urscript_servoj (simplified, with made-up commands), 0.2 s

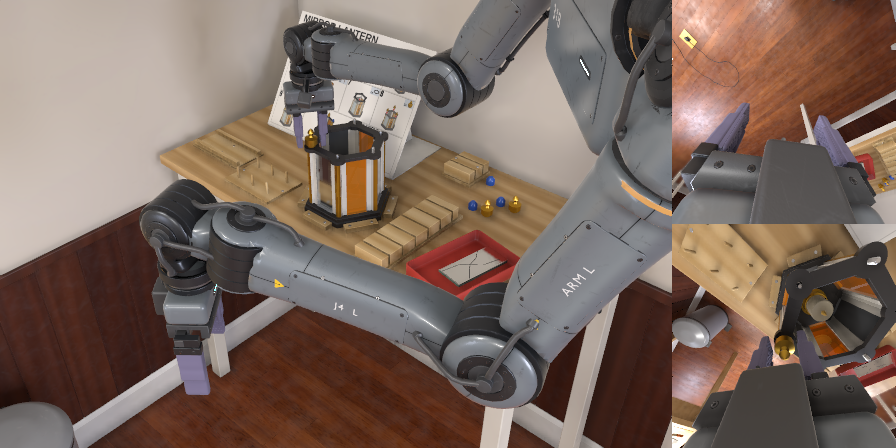R joints 18 16 41 65 4 -89 31, 418 -614 176, 0 0 -100, -98 -20 0, 37. L joints 16 -6 -21 85 1 -103 21, 496 63 247, 0 0 -100, 0 -100 0, 94. Torso joints 656. Base. Camera 282 712 917, 6 -81 -58, -100 -5 -3
right: servoj([0.3115, 0.2860, 0.7106, 1.1337, 0.0735, -1.5521, 0.5390])
right: rq_move(155)
left: servoj([0.2870, -0.1116, -0.3697, 1.4889, 0.0137, -1.7964, 0.3720])
left: rq_move(0)
set_torso([0.656])
set_base([0.000, 0.000, 0.0000])

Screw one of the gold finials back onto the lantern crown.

right: servoj([0.3001, 0.2987, 0.7422, 1.1319, -0.1641, -1.5475, 0.2466])
set_base([0.000, 0.000, 0.0001])
